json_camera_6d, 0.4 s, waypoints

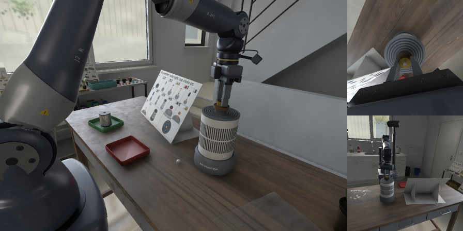R 162 -49 579, -3 92 39, 17 39 -90, 30. Base. Camera 438, 3 -92 -40
{"arm": {"position": [0.162, -0.049, 0.579], "rotation": [0.985, -0.045, 0.168, 0.172, 0.391, -0.904], "gripper": 0.030}, "base": [0.000, 0.000, 0.000]}

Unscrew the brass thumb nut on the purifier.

{"arm": {"position": [0.163, -0.049, 0.579], "rotation": [0.429, -0.343, 0.836, 0.903, 0.187, -0.387], "gripper": 0.000}, "base": [0.000, 0.000, 0.000]}
